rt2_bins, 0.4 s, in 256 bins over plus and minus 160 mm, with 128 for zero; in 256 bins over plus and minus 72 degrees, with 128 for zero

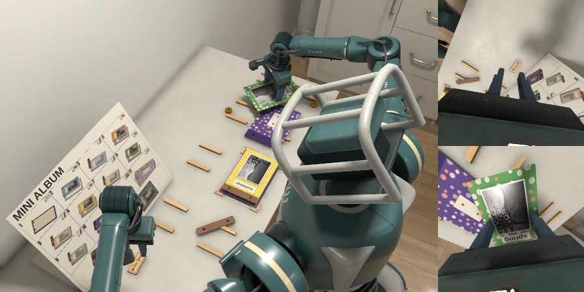R 532 -399 69, 10 -4 -99, 94 -33 11, 75. L 329 332 183, -1 0 -100, 73 68 -1, 30. Base. Camera -154 524 1149, 46 -44 -77, -70 -71 0

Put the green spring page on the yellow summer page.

0 108 163 132 129 129 190 105 128 128 128 128 128 128 186 128 128 128
